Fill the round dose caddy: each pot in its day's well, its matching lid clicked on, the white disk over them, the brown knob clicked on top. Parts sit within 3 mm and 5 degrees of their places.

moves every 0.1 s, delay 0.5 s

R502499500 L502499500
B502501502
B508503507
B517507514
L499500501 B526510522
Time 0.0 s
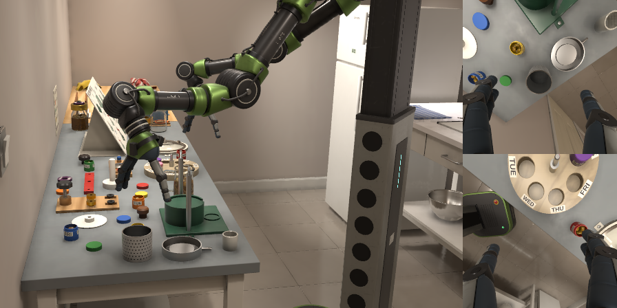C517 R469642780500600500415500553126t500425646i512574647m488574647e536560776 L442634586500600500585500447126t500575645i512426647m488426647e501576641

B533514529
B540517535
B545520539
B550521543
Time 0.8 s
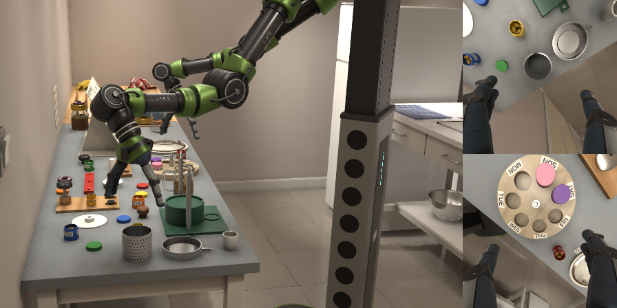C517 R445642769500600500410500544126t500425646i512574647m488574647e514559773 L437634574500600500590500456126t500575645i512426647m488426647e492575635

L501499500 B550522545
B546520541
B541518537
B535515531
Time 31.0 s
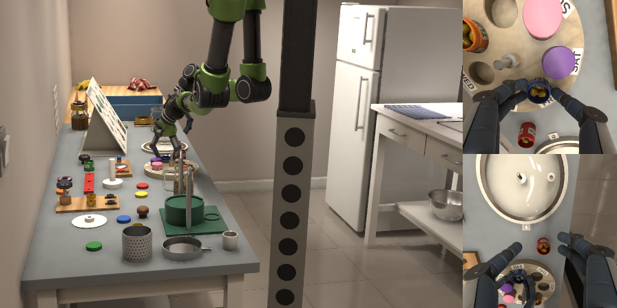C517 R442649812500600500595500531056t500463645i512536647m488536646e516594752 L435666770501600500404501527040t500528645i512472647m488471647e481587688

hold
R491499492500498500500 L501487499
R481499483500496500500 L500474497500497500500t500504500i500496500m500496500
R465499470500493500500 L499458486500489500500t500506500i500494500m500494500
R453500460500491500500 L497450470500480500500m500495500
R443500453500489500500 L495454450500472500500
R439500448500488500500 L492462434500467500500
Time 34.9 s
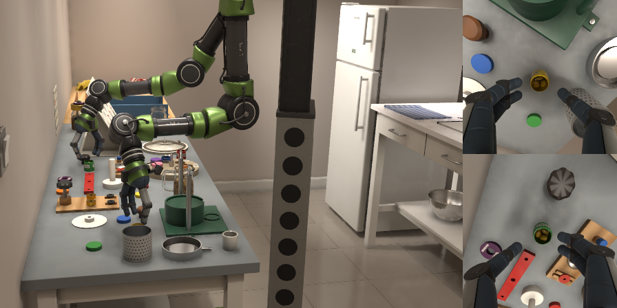C517 R365659753500600500567500574056t500463645i512536647m488536646e461583764 L434659608500600500562500421056t500537645i512464647m488464647e502595656

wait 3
R501508503t500504500i500496500m500496500
R501517504t500503500i500497500m500497500
R501523504i500497500m500497500
R501523503t500505500i500495500m500495500 L500499501
R501517501i500495500m500495500
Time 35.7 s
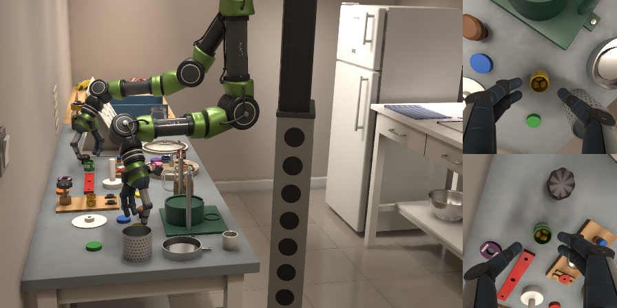C517 R365659753500600500567500574056t500463645i512536647m488536646e461582764 L434660608500600500562500421056t500537645i512464647m488464647e502595656

R501509501499500501500t500504500i500495500m500495500
Rt500504500i500495500m500495500
Rt500504500i500495500m500495500
R502499500500500500500t500504500i500495500m500495500
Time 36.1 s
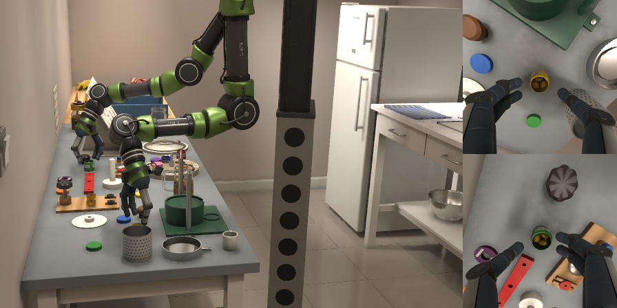C517 R365665754500600500567500574049t500466645i512532647m488532647e458581764 L434660608500600500562500421056t500537645i512464647m488464647e502595656

Rt500504500i500495500m500495500
R501499500t500499500i500495500m500495500
Rt500503499i500497499m500497499
Rt500510497i500494498m500494498
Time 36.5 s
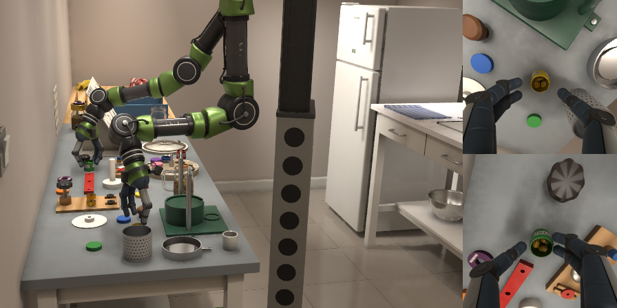C517 R365668754500600500567501574038t500472645i512526647m488526647e457581764 L433660609500600500562500421056t500537645i512464647m488464647e502595656

Rt500517495i500490497m500490497
R501497500t500517495i500489497m500489497
R502487500500498500500i500488496m500488496
R504473501500496500500i500487496
R515458504500492500500
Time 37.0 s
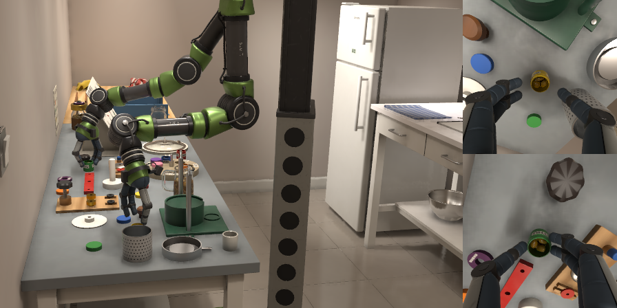C517 R365668754500600500567500574033t500473645i512523647m488523646e457581764 L433660609500600500562500421056t500537645i512464647m488464647e502595656

R530448507500489500500
R550450512500485500500
R565456515500484500500
R576468518500482500500
